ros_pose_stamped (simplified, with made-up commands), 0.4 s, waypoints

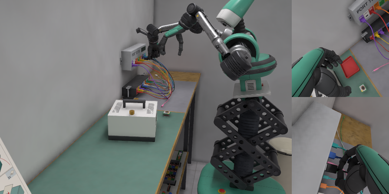R 604 -74 181, 20 10 -98, -12 -99 -12, 0, tips 16 38 107, 20 52 108, 7 45 63, -10 43 56, -22 42 51. L 373 332 308, 0 0 -100, -100 0 0, 61, tips 15 -9 125, 21 -85 126, 4 -85 125, -12 -86 122, -27 -87 110. Base. Camera 54 1741 538, 29 -91 -30, -95 -31 1
right_pose: {position: {x: 0.6045, y: -0.0737, z: 0.1811}, orientation: {x: -0.992, y: 0.067, z: -0.097, w: 0.055}}
right_gripper: {position: 0.0000}
right_thumb: {thumb_x: 0.0163, thumb_y: 0.0375, thumb_z: 0.1066}
right_index: {index_x: 0.0204, index_y: 0.0519, index_z: 0.1083}
right_middle: {middle_x: 0.0069, middle_y: 0.0449, middle_z: 0.0632}
right_ring: {ring_x: -0.0098, ring_y: 0.0429, ring_z: 0.0563}
right_little: {little_x: -0.0215, little_y: 0.0421, little_z: 0.0508}
left_pose: {position: {x: 0.3730, y: 0.3317, z: 0.3076}, orientation: {x: 0.707, y: -0.707, z: 0.000, w: 0.000}}
left_gripper: {position: 0.0606}
left_thumb: {thumb_x: 0.0153, thumb_y: -0.0092, thumb_z: 0.1245}
left_index: {index_x: 0.0209, index_y: -0.0850, index_z: 0.1256}
left_middle: {middle_x: 0.0041, middle_y: -0.0847, middle_z: 0.1253}
left_ring: {ring_x: -0.0124, ring_y: -0.0856, ring_z: 0.1216}
left_little: {little_x: -0.0270, little_y: -0.0871, little_z: 0.1095}
base: {forward: 0.0000, left: 0.0000, turn_left: 0.000}

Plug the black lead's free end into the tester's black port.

right_pose: {position: {x: 0.6054, y: -0.0744, z: 0.1808}, orientation: {x: -0.992, y: 0.066, z: -0.097, w: 0.054}}
right_thumb: {thumb_x: 0.0182, thumb_y: 0.0424, thumb_z: 0.1047}
right_index: {index_x: 0.0202, index_y: 0.0469, index_z: 0.1054}
right_middle: {middle_x: 0.0069, middle_y: 0.0444, middle_z: 0.0652}
right_ring: {ring_x: -0.0098, ring_y: 0.0424, ring_z: 0.0578}
right_little: {little_x: -0.0215, little_y: 0.0411, little_z: 0.0523}
left_pose: {position: {x: 0.3731, y: 0.3316, z: 0.3076}, orientation: {x: 0.707, y: -0.707, z: 0.000, w: 0.000}}
left_gripper: {position: 0.0607}
left_thumb: {thumb_x: 0.0154, thumb_y: -0.0089, thumb_z: 0.1245}
left_index: {index_x: 0.0209, index_y: -0.0844, index_z: 0.1256}
left_middle: {middle_x: 0.0041, middle_y: -0.0844, middle_z: 0.1253}
left_ring: {ring_x: -0.0124, ring_y: -0.0858, ring_z: 0.1216}
left_little: {little_x: -0.0270, little_y: -0.0872, little_z: 0.1095}
base: {forward: 0.0002, left: 0.0000, turn_left: 0.000}
